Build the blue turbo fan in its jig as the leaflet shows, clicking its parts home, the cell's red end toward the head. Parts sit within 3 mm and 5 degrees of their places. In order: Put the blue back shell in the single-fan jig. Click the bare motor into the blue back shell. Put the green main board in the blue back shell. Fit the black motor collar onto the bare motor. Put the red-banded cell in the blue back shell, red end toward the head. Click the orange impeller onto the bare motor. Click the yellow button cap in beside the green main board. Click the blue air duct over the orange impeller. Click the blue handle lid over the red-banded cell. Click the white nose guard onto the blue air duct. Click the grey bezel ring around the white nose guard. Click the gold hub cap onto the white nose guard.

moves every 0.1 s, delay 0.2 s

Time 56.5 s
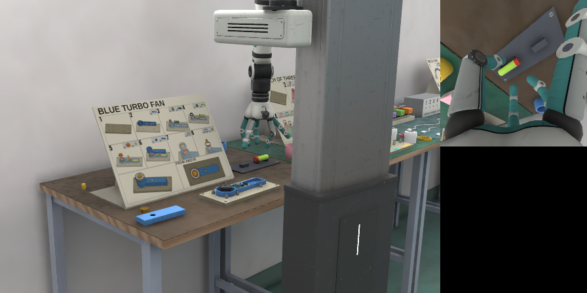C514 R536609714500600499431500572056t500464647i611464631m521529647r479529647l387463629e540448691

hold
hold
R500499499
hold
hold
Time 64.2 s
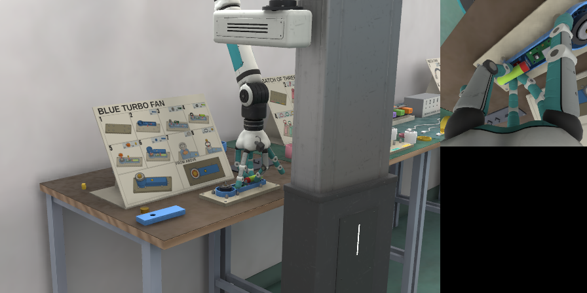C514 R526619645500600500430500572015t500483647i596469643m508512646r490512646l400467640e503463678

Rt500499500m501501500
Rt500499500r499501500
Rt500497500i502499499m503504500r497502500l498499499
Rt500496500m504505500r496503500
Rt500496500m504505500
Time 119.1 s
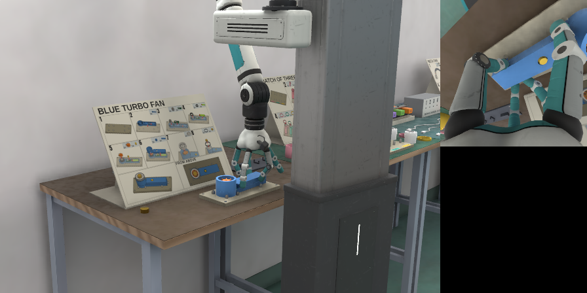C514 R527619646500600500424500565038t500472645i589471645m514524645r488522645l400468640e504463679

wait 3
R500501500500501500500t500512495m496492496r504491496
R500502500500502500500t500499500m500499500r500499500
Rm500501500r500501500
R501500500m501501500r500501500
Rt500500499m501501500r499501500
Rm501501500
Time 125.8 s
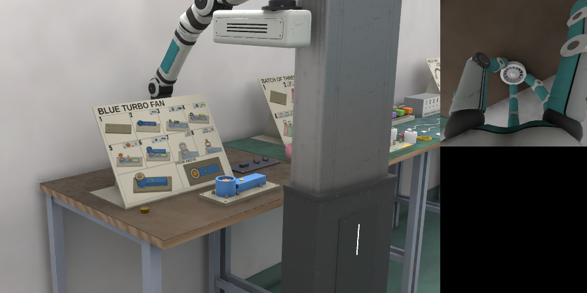C514 R449625723500600499431500573043t500471646i607465633m517524647r482525646l393465634e496488671

R501479499501500500500i494502504m493489495l506502505
R501468494i494502504l506502504
R502460488i494502504l506502504
R502455481i493502504
R502453475i493502504l505501503
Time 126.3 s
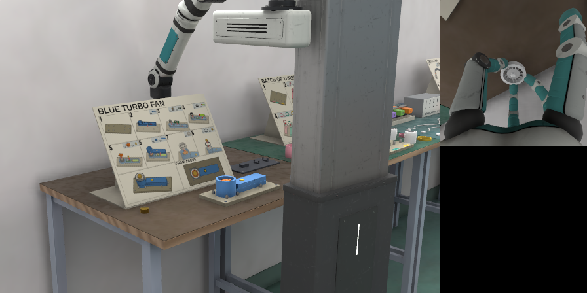C514 R449612720500600501431499573043t500471646i599468640m517524647r482524646l401468640e494472671

R502453472i494502503
R502454472i495502503
R502454473
R502454472
R502454472
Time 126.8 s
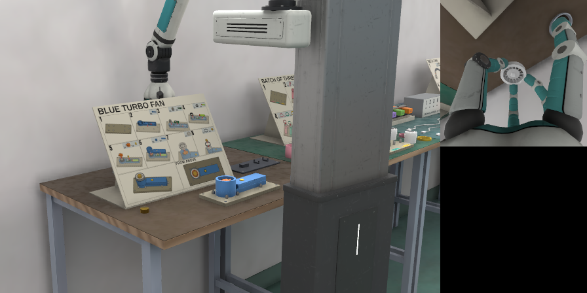C514 R449587706500600501431499573043t500471646i590471645m517524647r482524646l406469643e493442664

R501454472
R501454472
R503454472
R506457469
R511462466
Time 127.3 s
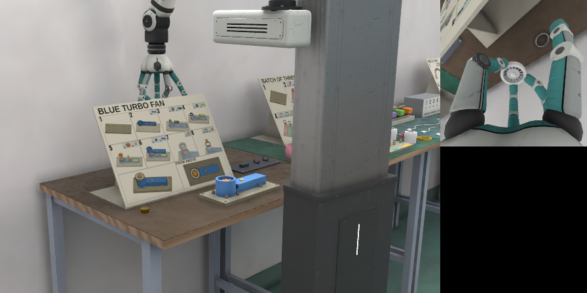C514 R449562691500600501431499573043t500471646i589471645m517524647r482524646l406469643e498419651

R519471463
R526481460
R532493460
R535503461
R535512462
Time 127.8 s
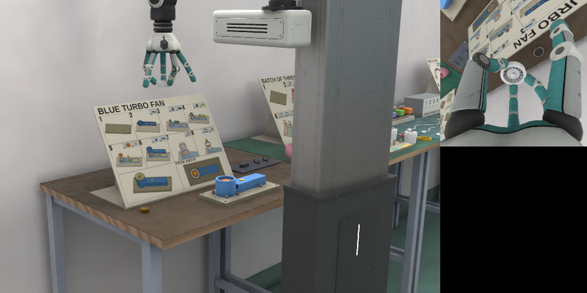C514 R460550670500600501431499573043t500471646i589471645m517524647r482524646l406469643e507402638

R535517464
R534523466
R532528468
R529533471
R528536473
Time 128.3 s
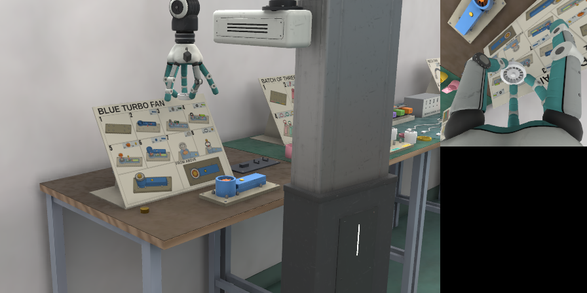C514 R476559653500600501431500573043t500471646i589471645m517524647r482524646l406469643e508400634

R527538474499500500500
R527538474
R526538475
R527538474
R526539475m494488495l501501500
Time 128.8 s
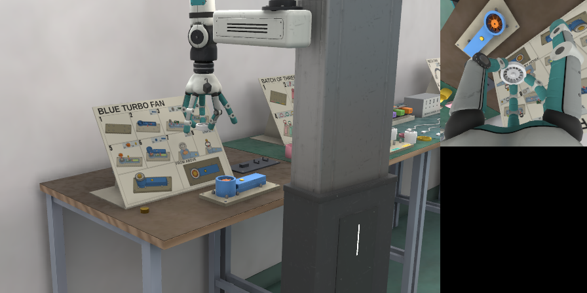C514 R491579638500600500431500573043t500471646i589471645m517524647r482524646l406469643e494413637

R525538476
R523536478
R519532482m493489495l503501501
R513525489
R507518495
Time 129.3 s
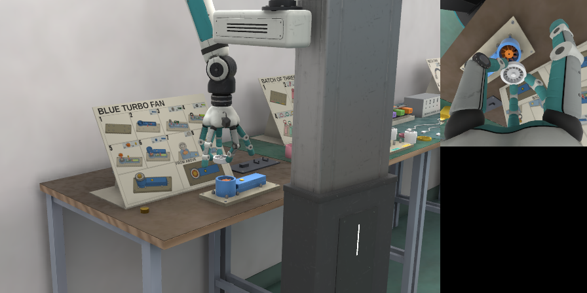C514 R504602625500600500431500573043t500471646i589471645m518523647r483525646l408470644e476442636

R504509498
hold
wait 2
R501500500
hold
hold
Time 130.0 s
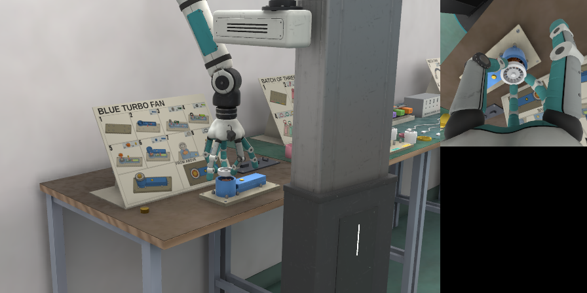C514 R505607623500600500431500573043t500471646i589471645m518523647r482525646l410471644e473449635

hold
R501502499
R501506498
R501507498
R501506499
R501503500
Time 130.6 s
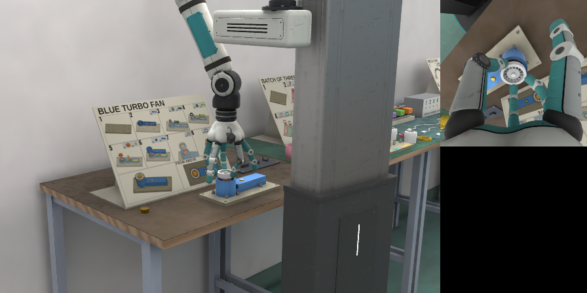C514 R505609623500600500431500573043t500471646i589471645m518523647r482525646l410471644e473451635

hold
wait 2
Rt500507498m496494498r503495498
Rt500501500m500499500r500499500
Rt500499500m500501500r500501500
Rm500501500r500501500
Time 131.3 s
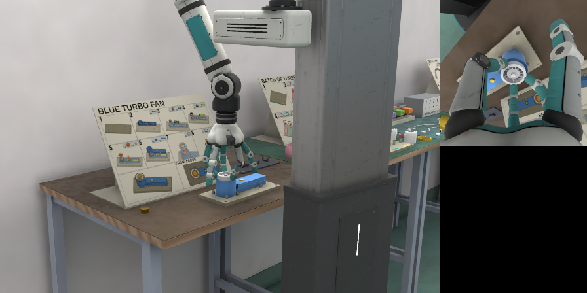C514 R505610623500600500431500573044t500470647i589471645m518524647r482525646l410471644e472452635

Rt500500499m501501499r500501499
Rt500499499r499501499
Rt500496500m502503500r497503500
Rt500496500r498503500
Rt500498500i508497496m502503500r499502500l493498496
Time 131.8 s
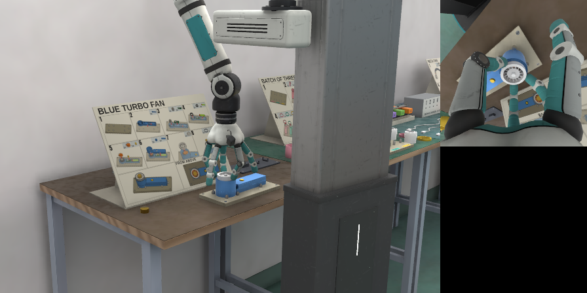C514 R505610623500600500431500573048t500468646i589471645m519525647r481526646l410471644e472452635

Ri513496492l485495491
Ri513496492l484495490
Ri512496492l486496490
Ri512496491l491497493
Rl494498495
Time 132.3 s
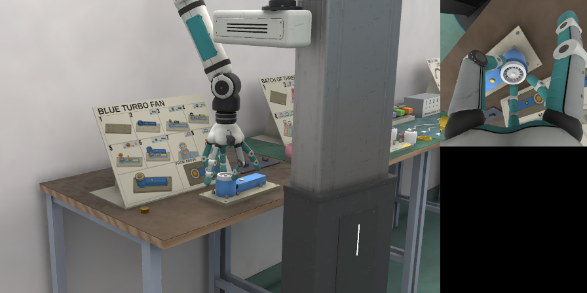C514 R505610623500600500431500573054t500465646i602467638m521528647r480529646l396466636e472452635

Ri505498495
R501497500t500502500i503499497m498497500r501498500l498499498
R501493500501500500500t500506500m496495500r503495500
R502491500t500509500m497496500r505492500
R502493500t500504500m497496500r502497500
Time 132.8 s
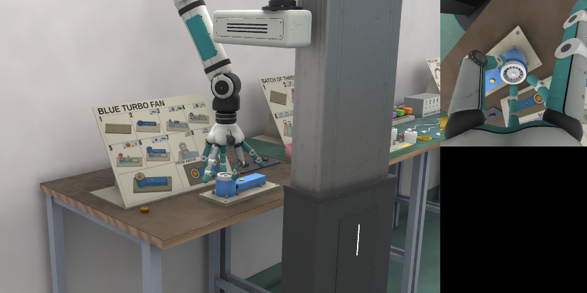C514 R505609623500600500431500573052t500466646i610464632m520527647r480528646l388464630e472451634

R502495501t500504500m497496500r502497500
Rt500502499m498498499
R501500500t500512495i499500500m493491496r507491496l503501503
R501501499t500501500i502499498m499499500r501499500l499500500
R501502499t500503499i502499498m497496499r502497499l501500501
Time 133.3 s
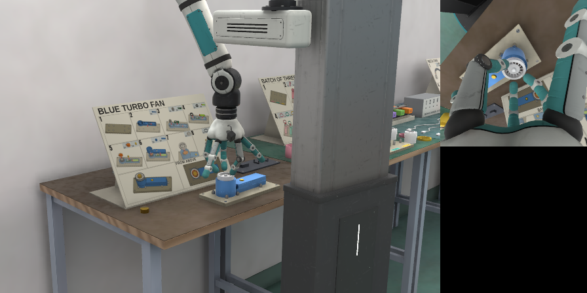C514 R505607623500600501431500573037t500474646i611464631m516522646r484522646l388463629e473449634

R501504500t500510495i501500499m493491495r506492495l503501503
R501506500t500497502i503499497m501502501r499502501l499500499
R502506500m503505503
R502504500r495506504
R502505500t500490504i504499496m507509505r494507505l497499497
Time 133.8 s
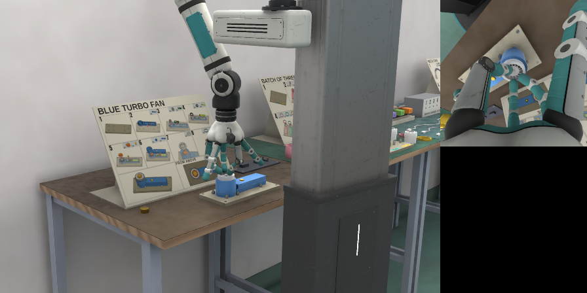C514 R505609623500600501431500573019t500483643i609464633m510514643r490515642l390464632e472451634

Rt500488505m508510506r493509506
R501505500t500486506m509512506r492510506
R501503500t500485507m509513507r491511507
R501500500t500484507m510514507r490512507
R502497500t500482507m511515507r489514507
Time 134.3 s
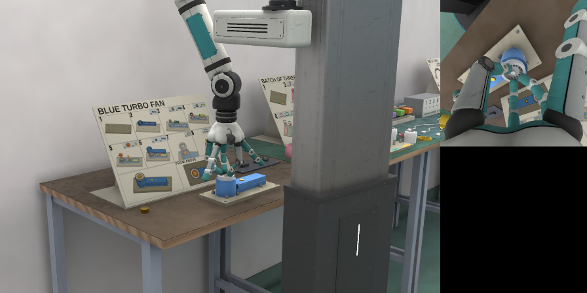C514 R505609623500600501431499573019t500482643i611464631m510514643r490515643l389464631e472451634

R502494500t500482506m511516506r489514506
R502494500t500486504m509512504r492511504
R501493500t500504499m498497499r502497499
R501495500t500510497m494492497r506493497
Rt500510497m494491497
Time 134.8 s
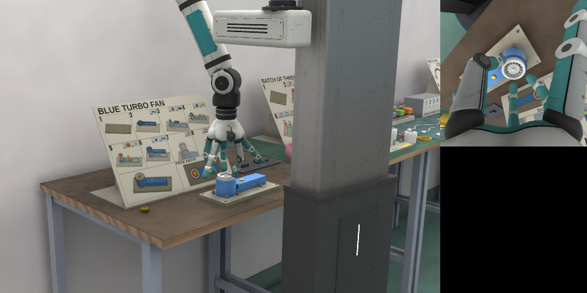C514 R505606623500600501431500573057t500463650i611464631m522530650r479529650l389464631e473448634

Rm496495498r503496498
Rt500502499
hold
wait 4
R501484500t500497500m502502500r499502500
R499469501t500493500m504505500r497505500
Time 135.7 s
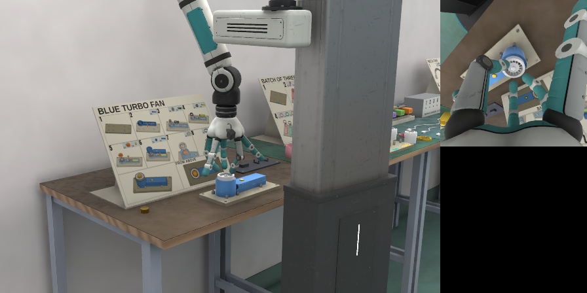C514 R505606623500600501431500573036t500475647i611464631m515521647r484521647l388464630e473447634

R489462506t500490500m506508500r495508500
R478460513t500489500m507509500r493509500
R469460517t500489500m507510500r493510500
R466462519t500489500m507510500r493510500
R465463520t500489500m507510500r493510500
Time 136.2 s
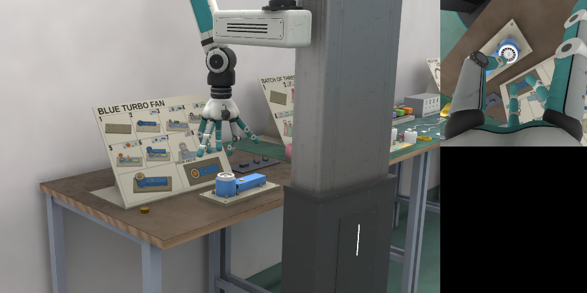C514 R498588627500600501431500573057t500463647i611464631m521529647r479529647l388464630e484423632

R464462520499500500500t500489500m507510500r493509500
R464462519t500490500m506508500r494508500
R465463520500500500500t500494500
R465464521
R464464521
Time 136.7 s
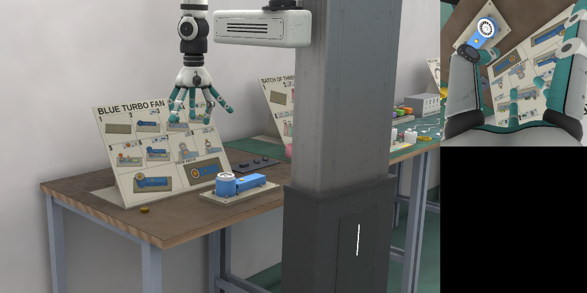C514 R478568638500600500431500573090t500446647i611464631m531543647r469543647l388464630e499404629

R462468523
R461474527
R459482530
R459488532
R459494535
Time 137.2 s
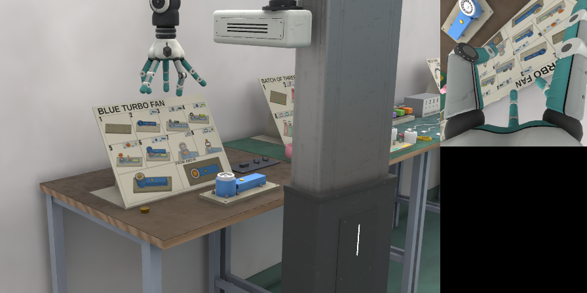C514 R457551651500600500431500573094t500445647i611464631m532544647r468544647l388464630e503402630

R459500536
R460507535
R463515534
R470527530
R478539524
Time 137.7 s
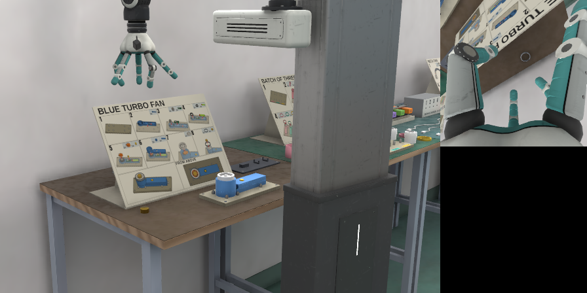C514 R434552670501600499431501573094t500445647i611464631m532544647r468544647l388464630e493415639

R486547518
R491551513
R494553511
R495554510
R495554510
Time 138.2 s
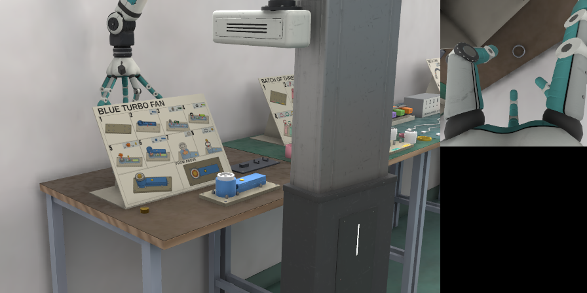C514 R423575681501600499431501573094t500445647i611464631m532544647r468544647l388464630e482440648

R495553510
R495551510
R496547509
R497537507
R498526505
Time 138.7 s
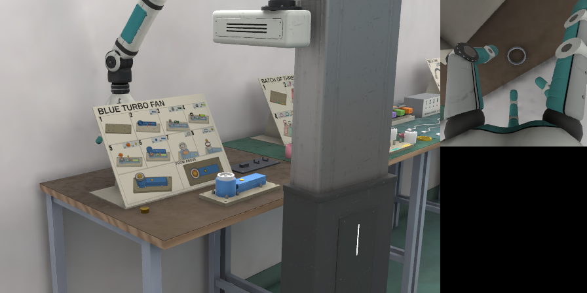C514 R420604687501600499431501573094t500445647i611464631m532544647r468544647l388464630e478469652

R500513502
R501504500
hold
hold
hold
